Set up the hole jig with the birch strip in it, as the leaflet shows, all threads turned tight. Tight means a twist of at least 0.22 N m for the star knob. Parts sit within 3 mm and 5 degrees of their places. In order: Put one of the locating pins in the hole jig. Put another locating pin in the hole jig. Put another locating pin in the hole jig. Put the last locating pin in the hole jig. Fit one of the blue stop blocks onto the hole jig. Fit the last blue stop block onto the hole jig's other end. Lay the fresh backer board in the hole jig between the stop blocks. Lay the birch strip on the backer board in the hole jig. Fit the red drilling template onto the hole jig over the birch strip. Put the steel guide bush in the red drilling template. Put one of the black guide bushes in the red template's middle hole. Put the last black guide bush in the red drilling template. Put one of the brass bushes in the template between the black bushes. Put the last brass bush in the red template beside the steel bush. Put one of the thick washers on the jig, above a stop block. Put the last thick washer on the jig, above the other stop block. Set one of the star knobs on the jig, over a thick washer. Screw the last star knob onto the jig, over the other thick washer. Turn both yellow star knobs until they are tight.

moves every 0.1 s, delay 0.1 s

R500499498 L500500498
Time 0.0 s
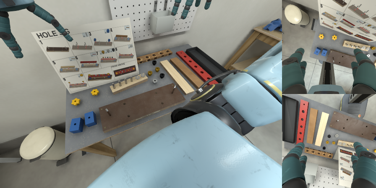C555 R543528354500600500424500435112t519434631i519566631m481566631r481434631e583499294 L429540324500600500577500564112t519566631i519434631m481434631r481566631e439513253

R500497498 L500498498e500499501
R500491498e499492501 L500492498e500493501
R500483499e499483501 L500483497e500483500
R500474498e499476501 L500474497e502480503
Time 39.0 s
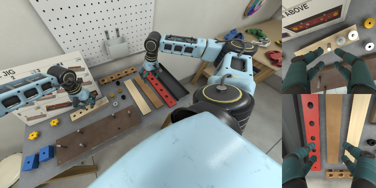C555 R515614360500600500414500449063t519460631i519540631m481540631r481461631e584556328 L428624317500600500599500517024t519520631i519480631m481481631r481520631e407544247

hold
L500506499
L500512498
L500518498
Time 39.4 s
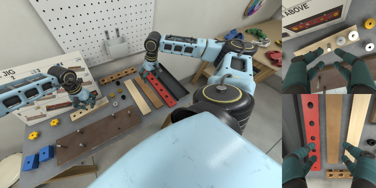C555 R515614360500600500414500449063t519460631i519540631m481540631r481461631e584556328 L428624317500600500598500518024t519520631i519480631m481481631r481520631e407544247

L500518498
L500513499
hold
hold
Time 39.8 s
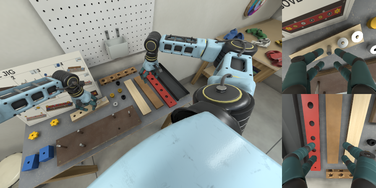C555 R515614360500600500414500449063t519460631i519540631m481540631r481461631e584556328 L428630317500600500598500518024t519520631i519480631m481481631r481520631e408547248

hold
L499500498
hold
Lt500495500i500504500m500505500r500495500
hold
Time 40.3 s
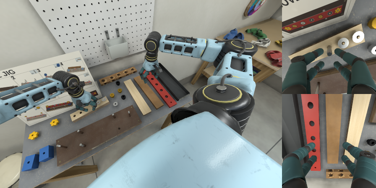C555 R515614360500600500414500449063t519460631i519540631m481540631r481461631e584556328 L428630317500600500598500518024t519520631i519480631m481481631r481520631e408547248

Lt500495500m500505500r500495500
Lt500495500i500504501m500505500r500495500
Lt500495500i500504501m500505500r500495500
Lt500495500i500504500m500505500r500495500
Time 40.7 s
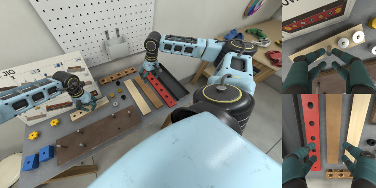C555 R515614360500600500414500449063t519460631i519540631m481540631r481461631e584556328 L428630317500600500598500518012t519513631i519484631m481487631r481514631e408547248

Lt500495500i500506500m500505500r500495500
Lt500500499i500501500m500505500r500495500
Lt500501499m500505500r500495500
Lt500495498i500507497m500504498r500496498
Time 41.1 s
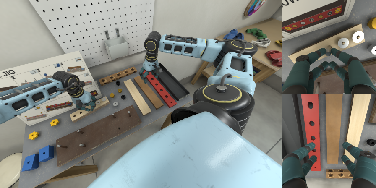C555 R515614360500600500414500449063t519460631i519540631m481540631r481461631e584556328 L428630317500600500598500518010t519512631i519486632m481492631r481508631e408547248

Lt500488496i500516493m500512493r500488494
Lt500483493i500525488m500521488r500480488
Lt500482491i500528485m500523486r500478486
Lt500483492
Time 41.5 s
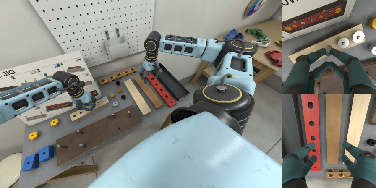C555 R515614360500600500414500449063t519460631i519540631m481540631r481461631e584556328 L428630317500600500598500518006t519509631i519487631m481495630r481506630e408548248

hold
Lr500479487
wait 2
L500490499
L501479498
L503464497
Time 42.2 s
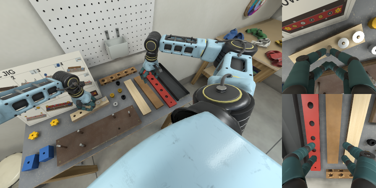C555 R515614360500600500414500449063t519460631i519540631m481540631r481461631e584556328 L428630317500600500598500518005t519509631i519487631m481495630r481505630e408547248

L507455493
L517457486e497470491
L529466477e497472490
L541482468
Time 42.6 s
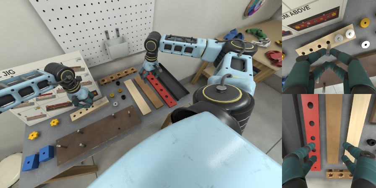C555 R515614360500600500414500449063t519460631i519540631m481540631r481461631e585556327 L430618316500600500598500518005t519509631i519487631m481495630r481505630e406541246

L550496462
L554506458
L556510456
L557512455
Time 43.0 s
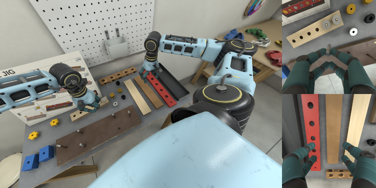C555 R515614360500600500414500449063t519460631i519540631m481540631r481461631e584556328 L443614306500600501598500518005t519509631i519487631m481495630r481505630e406534244

L557512455
L555512457
L551513461e517496514
L540513469
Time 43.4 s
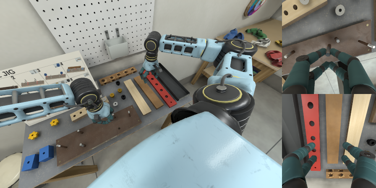C555 R515614360500600500414500449063t519460631i519540631m481540631r481461631e584556328 L461618293499600501598501518005t519509631i519487631m481495630r481505630e409532246

L528513477
L516509486
hold
hold
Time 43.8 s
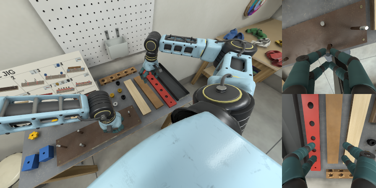C555 R514614360500600500414500449063t519460631i519540631m481540631r481461631e584556328 L471622285500600500598500518005t519509631i519487631m481495630r481505630e413532250

hold
hold
L500500499
L500502499
L500504498
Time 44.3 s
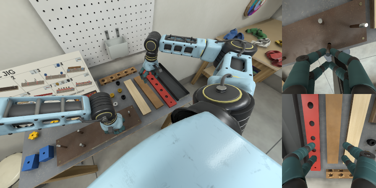C555 R514614360500600500414500449063t519460631i519540631m481540631r481461631e584556328 L472623284500600500598500518005t519509631i519487631m481495630r481505630e413532250

L500505498
L500506498
L500505499
L500505499
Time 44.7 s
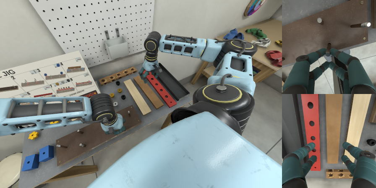C555 R515614360500600500414500449063t519460631i519540631m481540631r481461631e584556328 L472624284500600500598500517005t519509631i519487631m481495630r481505630e414533250

L500504499
L500505498
L500505498
L500506498
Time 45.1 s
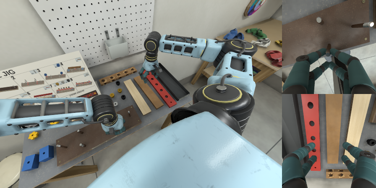C555 R515614360500600500414500449063t519460631i519540631m481540631r481461631e584556328 L472626284500600500598500518005t519509631i519487631m481495630r481505630e414534251

L500506499
L500506499
L500506499
L500506499
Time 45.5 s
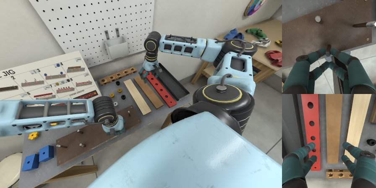C555 R515614360500600500414500449063t519460631i519540631m481540631r481461631e584556328 L472628284500600500598500518005t519509631i519487631m481495630r481505630e414535251

hold
hold
hold
hold
Lt500488495i500522490m500517491r500484491
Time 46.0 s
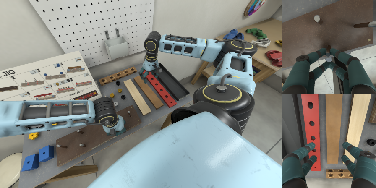C555 R514614360500600500414500449063t519460631i519540631m481540631r481461631e584556328 L472629284500600500598500518005t519509631i519487631m481495630r481505630e415536252

Lt500496498i500508497m500506497r500494497
L500499498t500501500i500499500m500499500r500501500
L500498498t500503500i500497500m500497500r500503500
Lt500504500i500495500m500495500r500505500
L499496499t500517499i500484499m500482500r500517500
L498489498t500518500m500479501r500520501
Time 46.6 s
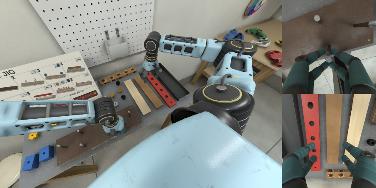C555 R514614360500600500414500449063t519460631i519540631m481540631r481461631e584556328 L473629284500600500598500518012t519513631i519484632m481492630r481509630e415536252

L495481497t500513500i500489500
L484472493i500496500r500509500
L471467489500499500500m500496500
L456471484r500502500
